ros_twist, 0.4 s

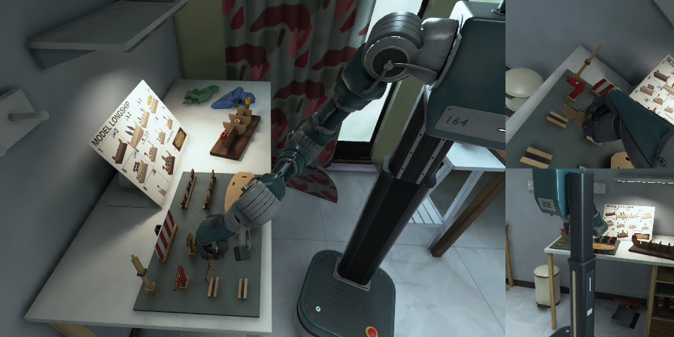R 373 -422 91, 1 0 -100, 29 -96 0, 1, tips 17 42 123, 23 58 123, 4 57 122, -12 67 122, -28 69 109. Base. Camera 653 -196 695, -68 -30 -67, -41 91 1

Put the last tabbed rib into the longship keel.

twist: {linear: {x: -0.208, y: -0.084, z: 0.060}, angular: {x: -0.01, y: -0.02, z: -0.63}}
gripper: {position: 0.000}
thumb: {thumb_x: 0.000, thumb_y: 0.000, thumb_z: 0.000}
index: {index_x: 0.000, index_y: 0.000, index_z: 0.000}
middle: {middle_x: 0.000, middle_y: 0.000, middle_z: 0.000}
ring: {ring_x: 0.000, ring_y: 0.000, ring_z: 0.000}
little: {little_x: 0.000, little_y: 0.000, little_z: 0.000}
cmd_vel: {linear: {x: 0.000, y: 0.000}, angular: {z: 0.000}}
